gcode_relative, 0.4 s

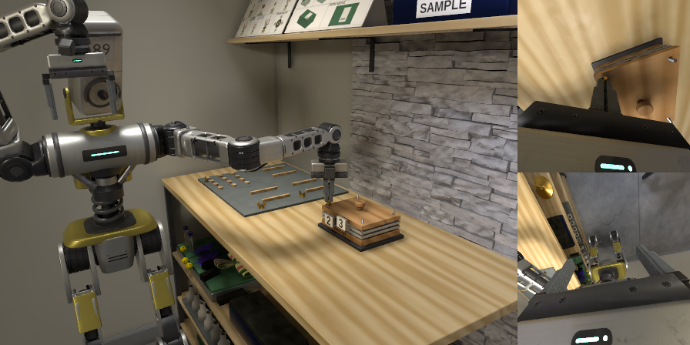R 337 -52 451, 0 0 -100, 0 -100 0, 110. L 320 624 103, 0 0 -100, 54 84 0, 3. Base. Camera 1311 -124 571, -85 43 -29, 46 89 -4

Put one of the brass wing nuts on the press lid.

T2 G91 G1 X0.4 Y0.3 Z-1.1 A-0.2 B0.1 C-36.3 S31.7
